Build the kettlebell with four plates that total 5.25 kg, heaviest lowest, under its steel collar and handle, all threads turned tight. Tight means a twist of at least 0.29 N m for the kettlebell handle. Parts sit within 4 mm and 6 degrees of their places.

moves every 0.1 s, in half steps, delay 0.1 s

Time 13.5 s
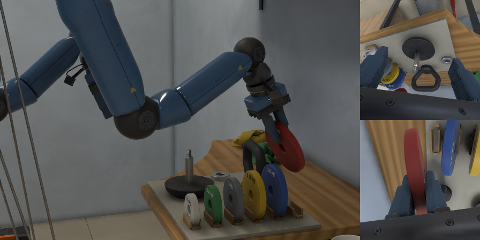C512 R562591611540590518418543463021e477566560 L456586660541590484529503596094e378572623

R457456513517488465500
R453462517519488464500
R447468522519490464500
R442474524521490464500
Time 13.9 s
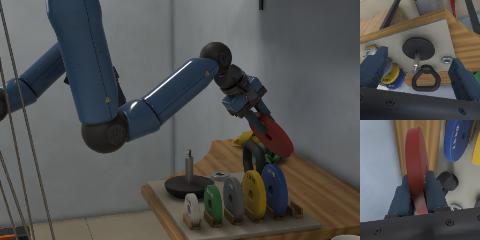C512 R553585614558575532435566463022e462571552 L456586660541590484529503596094e378572623

R434482529521488464500
R430492533522488466500
R425500538524488466500
R423508538524488466500
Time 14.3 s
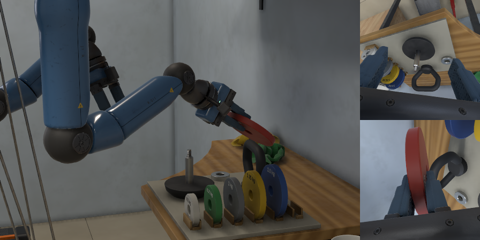C512 R539585621570553547456585470022e445573539 L456586660541590484529503596094e378572623

R425514538522488470500
R430516535520490474500
R436516535518490477500
R442516532518490479500
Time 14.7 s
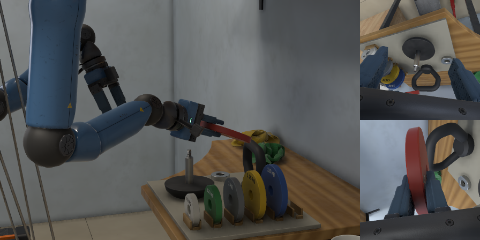C512 R523590629575531558475595481022e439571526 L456586660542590484529503596094e378572623

R448516528517490481500
R448516526517490481500
R448516526518492479500
R448516528518492479500
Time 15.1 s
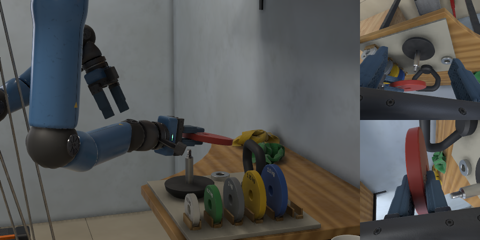C512 R511597636573515567489599490022e441570523 L456586660542590484529503596094e378572623

R450514526518492479500
R459508521517494483500
R473500514513496487500
R488492505509498491500
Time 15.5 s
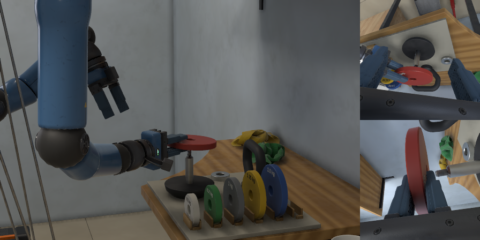C512 R502602641570500571500600500022e445571526 L456586660542590484529503596094e378572623

hold
hold
hold
R500496498506502494500
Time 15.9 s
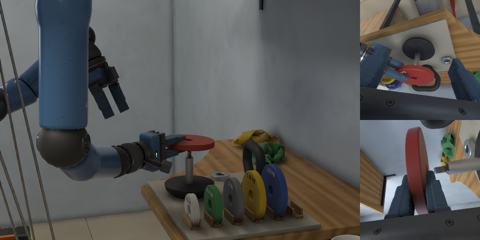C512 R501602642570499572501600501022e445571527 L456586660542590484529503596094e378572623

R500504498
R500514498506500494500
R500520498
R498524496
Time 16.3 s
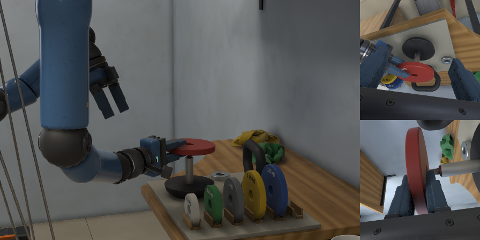C512 R502608642570497572502600502022e446572530 L456586660542590484529503596094e378572623

R498524498
R498532498502500498500
R498540498500500500500
R498544496496500502500
